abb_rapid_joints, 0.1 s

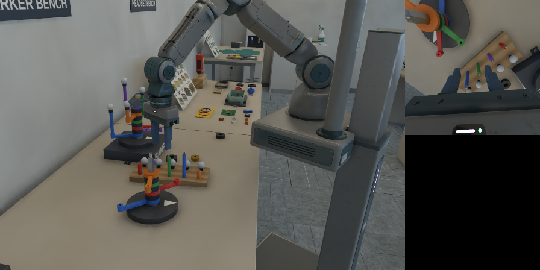R joints -39 48 35 93 -34 50 2, 319 493 157, 0 0 -100, 100 -9 0, 47. Torso joints 603. Base. Camera -361 1142 563, 58 -72 -37, -77 -63 3
MoveAbsJ [-38.8,48.3,34.8,93.0,-33.7,49.8,2.0], vmax, fine, tool0;
g_MoveTo 46.8;
Set_torso [603.5];
Set_base [0.0,0.0,0.0];

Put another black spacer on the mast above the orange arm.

MoveAbsJ [-35.9,46.7,29.1,98.9,-31.4,43.3,13.4], vmax, fine, tool0;
g_MoveTo 51.8;
